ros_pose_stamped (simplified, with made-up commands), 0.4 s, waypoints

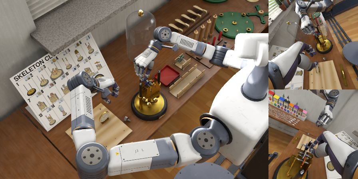R 502 41 240, -19 35 -92, 8 94 34, 0, tips 15 37 124, 16 54 125, 7 45 65, -10 42 57, -21 41 53. L 504 233 285, -17 -5 -98, -26 96 0, 25, tips 15 -27 124, 24 -67 125, 7 -67 125, -10 -41 66, -22 -39 59. Base. Camera -87 645 1322, 43 -40 -81, -70 -71 -2
right_pose: {position: {x: 0.5020, y: 0.0407, z: 0.2396}, orientation: {x: -0.022, y: -0.979, z: -0.176, w: 0.102}}
right_gripper: {position: 0.0000}
right_thumb: {thumb_x: 0.0155, thumb_y: 0.0372, thumb_z: 0.1243}
right_index: {index_x: 0.0164, index_y: 0.0541, index_z: 0.1248}
right_middle: {middle_x: 0.0066, middle_y: 0.0449, middle_z: 0.0649}
right_ring: {ring_x: -0.0103, ring_y: 0.0424, ring_z: 0.0574}
right_little: {little_x: -0.0213, little_y: 0.0409, little_z: 0.0526}
left_pose: {position: {x: 0.5041, y: 0.2329, z: 0.2845}, orientation: {x: 0.133, y: -0.987, z: 0.012, w: 0.089}}
left_gripper: {position: 0.0250}
left_thumb: {thumb_x: 0.0151, thumb_y: -0.0269, thumb_z: 0.1240}
left_index: {index_x: 0.0239, index_y: -0.0666, index_z: 0.1250}
left_middle: {middle_x: 0.0068, middle_y: -0.0671, middle_z: 0.1252}
left_ring: {ring_x: -0.0100, ring_y: -0.0406, ring_z: 0.0661}
left_little: {little_x: -0.0216, little_y: -0.0386, little_z: 0.0595}
base: {forward: 0.0000, left: 0.0000, turn_left: 0.000}

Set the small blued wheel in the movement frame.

right_pose: {position: {x: 0.5023, y: 0.0400, z: 0.2387}, orientation: {x: -0.043, y: -0.975, z: -0.180, w: 0.125}}
right_thumb: {thumb_x: 0.0168, thumb_y: 0.0430, thumb_z: 0.1227}
right_index: {index_x: 0.0170, index_y: 0.0489, index_z: 0.1231}
right_middle: {middle_x: 0.0066, middle_y: 0.0448, middle_z: 0.0647}
right_ring: {ring_x: -0.0106, ring_y: 0.0427, ring_z: 0.0569}
right_little: {little_x: -0.0207, little_y: 0.0400, little_z: 0.0532}
left_gripper: {position: 0.0254}
left_thumb: {thumb_x: 0.0150, thumb_y: -0.0270, thumb_z: 0.1240}
left_index: {index_x: 0.0239, index_y: -0.0674, index_z: 0.1249}
left_middle: {middle_x: 0.0067, middle_y: -0.0677, middle_z: 0.1253}
left_ring: {ring_x: -0.0101, ring_y: -0.0406, ring_z: 0.0663}
left_little: {little_x: -0.0213, little_y: -0.0387, little_z: 0.0595}
